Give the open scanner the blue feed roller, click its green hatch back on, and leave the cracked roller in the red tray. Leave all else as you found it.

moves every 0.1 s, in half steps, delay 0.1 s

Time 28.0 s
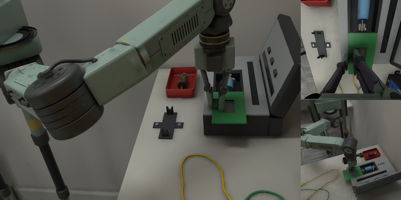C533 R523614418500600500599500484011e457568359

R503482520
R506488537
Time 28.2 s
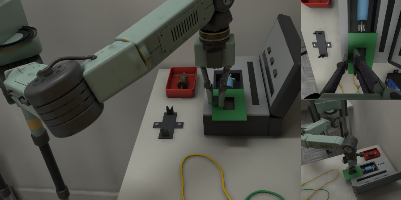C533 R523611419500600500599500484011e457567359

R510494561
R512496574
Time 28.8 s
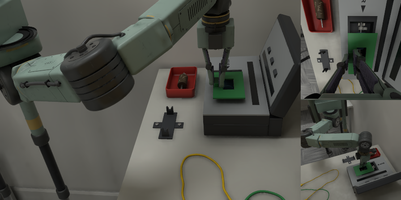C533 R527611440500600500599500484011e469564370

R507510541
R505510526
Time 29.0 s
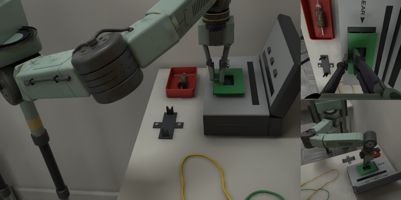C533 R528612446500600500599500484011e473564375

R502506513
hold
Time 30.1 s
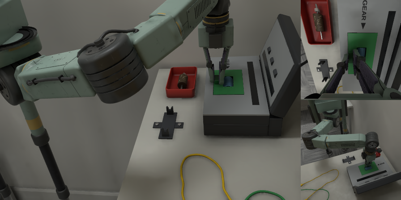C533 R528614448500600500599500484011e475565376

R500510500501500504500
R500520500500500506500
R500524500502500509500
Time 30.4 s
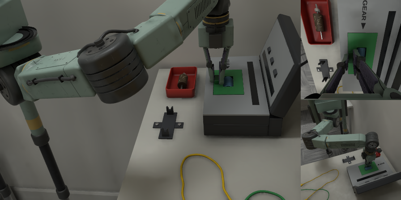C533 R528615449499600500599501484011e475565376

R500528500501500511500
R500528500
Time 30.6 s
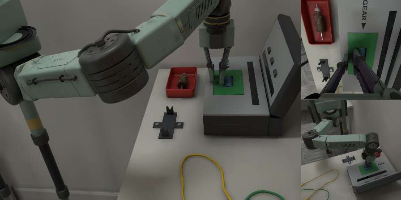C533 R528615449498600500599502484011e476566377

hold
hold
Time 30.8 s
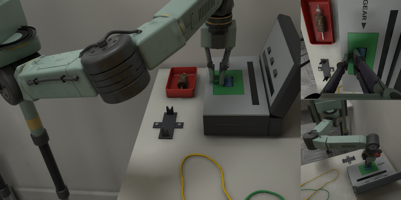C533 R528615449495600501599505484011e476566377

R500518500499500498500
R498510499498500491500
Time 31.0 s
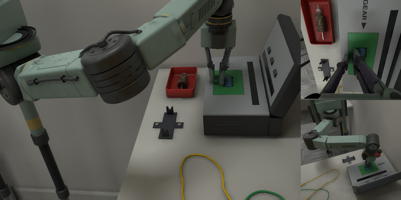C533 R528615449496600501599504484011e476566377

R498502499498500493500
R500498500
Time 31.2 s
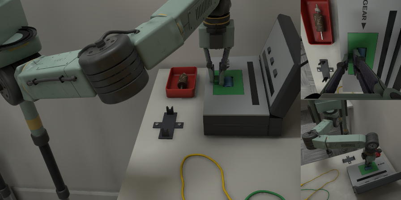C533 R528615449499600500599501484011e475566377

hold
R500496500
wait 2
R500496500498500499510
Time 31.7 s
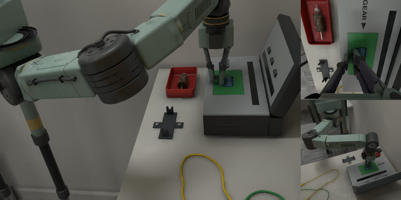C533 R528615449499600500599501484011e475566376

hold
hold
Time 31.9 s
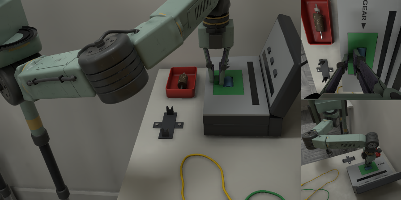C533 R528615449500600500599500484013e475565376

R500502500500500500500
hold
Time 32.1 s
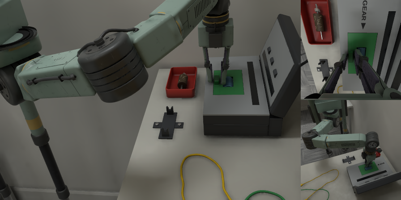C533 R528614449500600500599500484021e475565377

hold
R500490500
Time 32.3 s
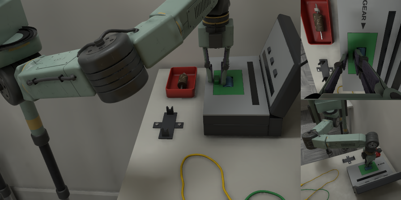C533 R528614449500600500599500484021e475565376

R500472500
R498454501501500488539
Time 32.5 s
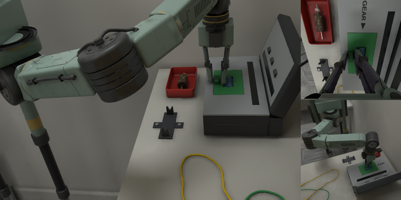C533 R528613449500600500599500484021e475565377

R496440499503500468500
R494434498505500454500
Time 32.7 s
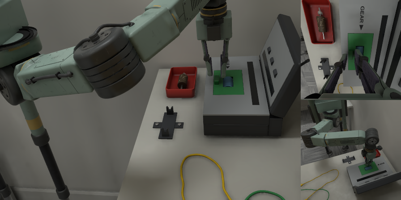C533 R528608449506600500599494484022e474563376

R494436498506500450500e448480456
R496444501507500448500e460510457
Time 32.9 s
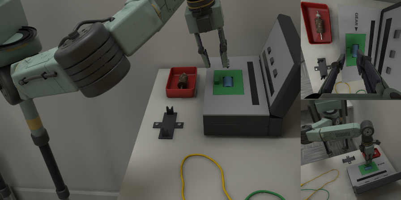C533 R527601448524597502596477484036e468559372

R496448501507500448500e464518459
R496452499505500447500e461512462
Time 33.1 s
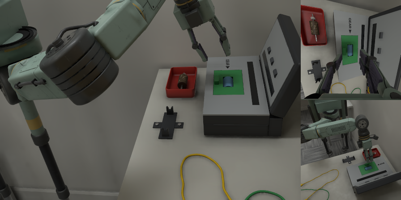C533 R526595449542591504590459483054e464559368

R496456499505500447500
R494466500505500447500
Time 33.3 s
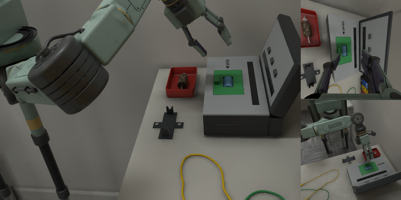C533 R526590448559581505580443482060e460560364

R494474500506500450500
R494484500505498460500
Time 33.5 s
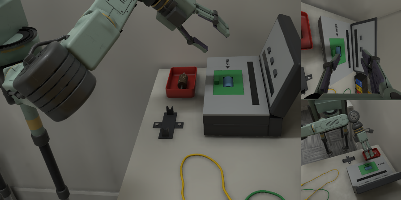C533 R525586448573568507568429481060e455560360

R496492499504498478500
hold
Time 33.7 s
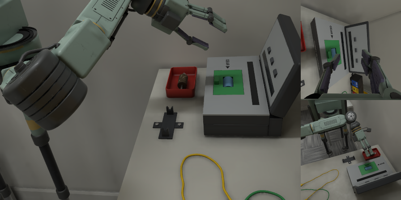C533 R525585448581558508558421480060e452562357

R502500501
hold
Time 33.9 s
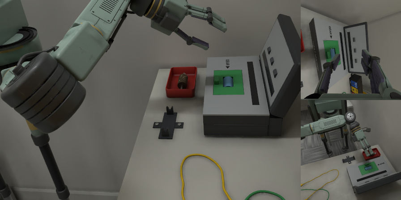C533 R525585448582557509558421480060e451563357

hold
hold
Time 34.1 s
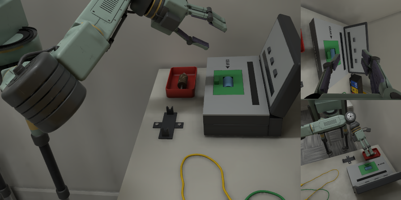C533 R525585448581557509558421480060e451563357

hold
hold
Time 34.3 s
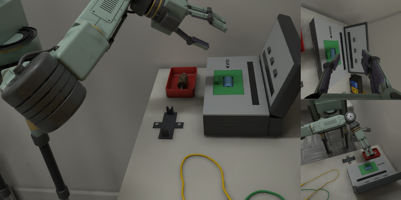C533 R525585448581557509558421480060e451563357

hold
hold
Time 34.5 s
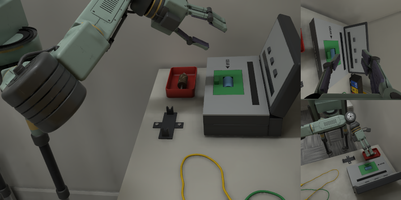C533 R525585448581557509558421480060e451563357

done
